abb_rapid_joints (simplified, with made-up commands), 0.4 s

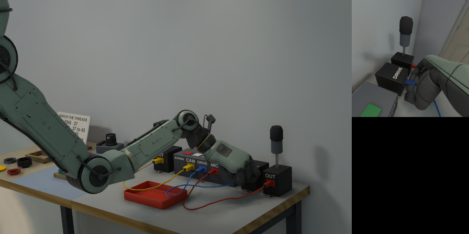R joints -12 30 77 -35 -77 89, 796 36 35, 43 13 -90, 35 -94 3, 3, tips 21 40 128, 24 69 131, 8 54 75, -14 52 67. Torso joints 636. Base. Camera -158 -1367 649, 45 86 -23, 88 -47 -6
MoveAbsJ [-11.6,29.7,77.0,-35.0,-76.8,88.5], v10, fine, tool0;
g_MoveTo 2.9;
Set_thumb [20.9,39.9,127.8];
Set_index [24.2,69.5,130.9];
Set_middle [8.4,54.5,75.1];
Set_ring [-13.5,52.1,67.1];
Set_torso [635.7];
Set_base [0.0,0.0,0.0];

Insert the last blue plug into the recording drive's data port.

MoveAbsJ [-12.0,31.2,74.2,-35.3,-76.0,89.3], v30, fine, tool0;
g_MoveTo 0.0;
Set_thumb [24.1,58.9,117.9];
Set_index [28.2,49.4,118.8];
Set_middle [8.4,54.5,75.2];
Set_base [0.3,0.0,0.0];
